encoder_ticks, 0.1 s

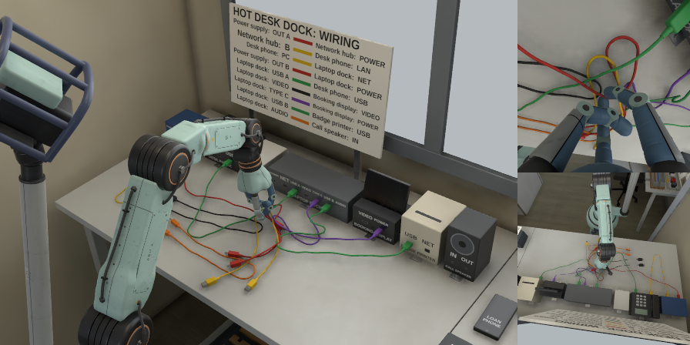R joints -11 16 87 -12 65 98, 522 59 43, 2 -14 -99, 13 -98 14, 15, tips 0 29 102, 9 4 147, -8 4 146. Torso joints 41. Base. Camera -495 -911 1179, 59 56 -58, 65 -75 -7
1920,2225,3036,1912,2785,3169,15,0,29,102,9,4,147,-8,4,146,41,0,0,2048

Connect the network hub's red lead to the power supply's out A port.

1915,2222,3025,1912,2801,3176,1,0,29,103,5,3,145,-5,3,145,41,0,0,2048
